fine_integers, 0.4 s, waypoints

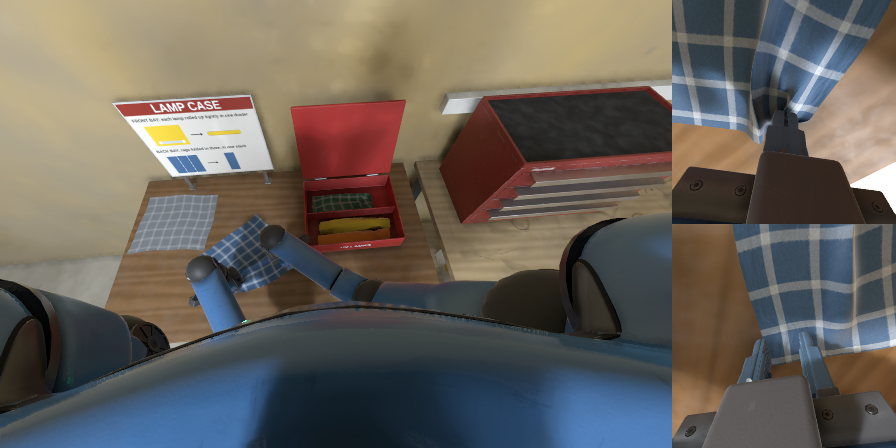R 366 146 23, 0 0 -100, 87 50 0, 33. L 292 330 24, 0 0 -100, -82 -58 0, 2. Base. Head -6 63. Camera 93 -6 834, 45 -5 -89, -10 -99 0
36614,14613,2298,-15738,-27173,43,3300,29235,33009,2389,-27884,14455,23,164,0,0,0,-1016,10978

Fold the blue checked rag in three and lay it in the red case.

36620,14575,1756,-15624,-27195,-18,3300,29235,32995,2391,-27875,14469,25,126,-53,-1,0,-1023,10976
